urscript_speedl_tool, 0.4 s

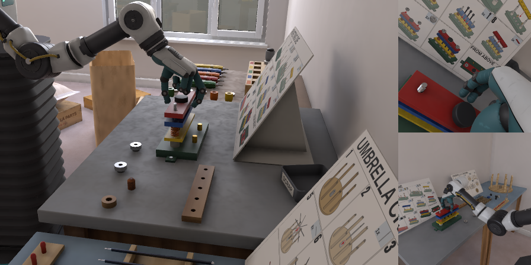R -35 317 937, 0 100 2, 99 1 -16, 55, tips 14 12 124, 23 81 125, 6 82 125, -10 41 58, -22 40 53. Base. Camera 1232, 1 40 92, 100 -3 0

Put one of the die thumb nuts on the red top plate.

speedl(in_tool([-0.007, -0.011, -0.082, 0.00, 0.00, 0.00]), a=5)
rq_move(122)
set_thumb([0.002, 0.012, 0.002])
set_index([0.000, -0.010, 0.001])
set_middle([0.000, -0.010, 0.001])
set_ring([0.000, -0.002, 0.013])
set_little([0.001, -0.003, 0.011])
set_base([0.000, 0.000, 0.000])
